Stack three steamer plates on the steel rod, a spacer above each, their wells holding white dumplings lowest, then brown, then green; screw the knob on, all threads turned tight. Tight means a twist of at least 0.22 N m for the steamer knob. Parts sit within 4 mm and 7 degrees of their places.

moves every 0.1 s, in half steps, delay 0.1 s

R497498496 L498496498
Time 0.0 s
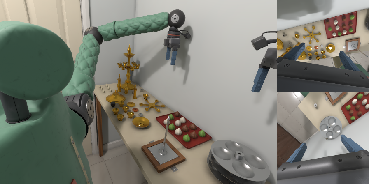C523 R592538340500600500496500600110e552503221 L547542460500600500504500400110e429516496

B499500503
B495502511
R496496499 B490504523
B485505535
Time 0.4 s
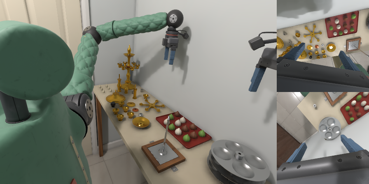C523 R590539346499600500492500600110e553503227 L540542464499600500508500400110e420517497

L490496502 B480506544
B476507553
B473508562
B470509569
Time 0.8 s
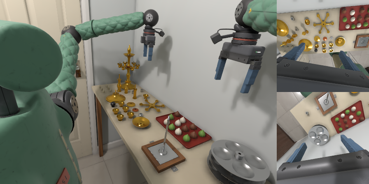C523 R572538374500600500477500597110e555503249 L505542483500600500523500403110e382517497

B467510575
B465510579
B465510578
B465510579
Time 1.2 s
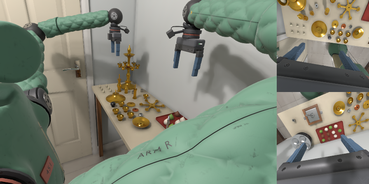C523 R540538409500600500455500589110e551503284 L449542500500600500545500411110e327517485

B467510576
B468510574
B470509568
B473508560
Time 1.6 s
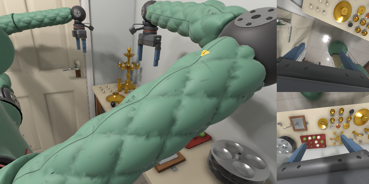C523 R503538435500600500437500578110e541503315 L395542504500600500563500422110e279516463

B478507550
B482506541
B487504531
B492502519
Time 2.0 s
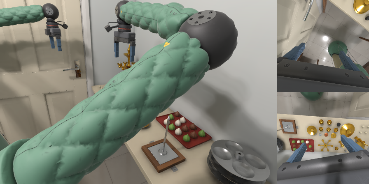C523 R479538446500600500428500569110e533503332 L363542500500600500572500431110e254516446

hold
hold
B500500500
Re501516520
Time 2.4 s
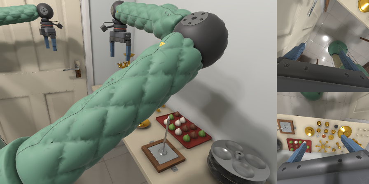C523 R477539447500600500427500568110e531503334 L360542500500600500573500432110e251516443

Re511536529
Re516550534
Re518556535
Re516554536
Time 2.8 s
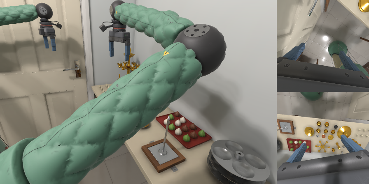C523 R476538447500600500427500568110e535511338 L360542500500600500573500432110e251516443

hold
Re499518520
hold
hold
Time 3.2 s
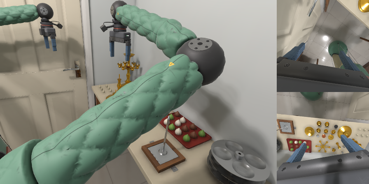C523 R477538447500600500427500568110e537516340 L360542500500600500573500432110e250517443

hold
hold
R511506484498506502500e501492492
R523514470495514505500e505484471
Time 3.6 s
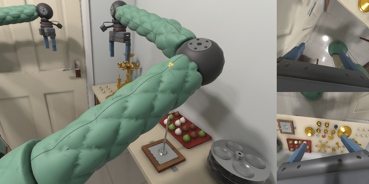C523 R477539446499600499428500569110e537515338 L360542500500600500573500432110e251516443

R540524450492524510500e523500455
R552534436488530514500e538524449
R561540429487534519500e547540441
R562542426487536519500e549546433
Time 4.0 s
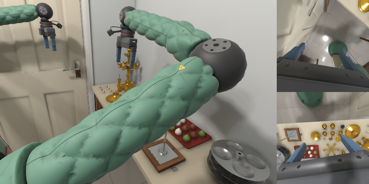C523 R488546434489599492444500583110e544517324 L360542500500600500573500432110e251516443

R561540429489538518500e547546429
R559540429491536520500e544548423
R559540429494536521500e541552418
R561540429494538521500e538554414
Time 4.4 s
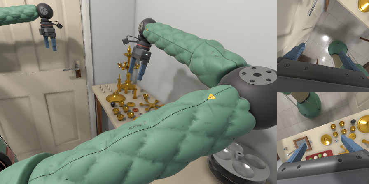C523 R501556419472596491469499595110e554527305 L360542500500600500573500432110e250517443

R559540433494536521500e532554415
R561540432496536521500e529558410
R559540433498536521500
R561540432500538522500
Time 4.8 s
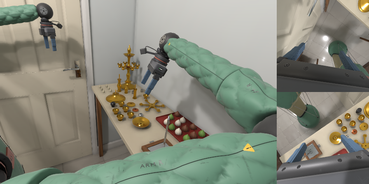C523 R514565405456590499497500600110e561539283 L360542500500600500573500432110e250517444

R560538435502536522500
R564540434502536522500
R564540434504536522500
R566540436506538521500
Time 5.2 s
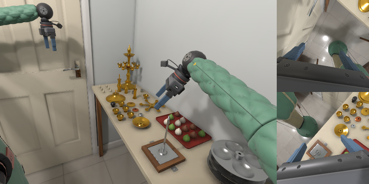C523 R527574391443581514524500597110e562553259 L360542500500600500573500432110e250517444

R566540436508538521500
R562538436509536519500e478548398
R564538438509536519500e472542397
R561534443509534519500
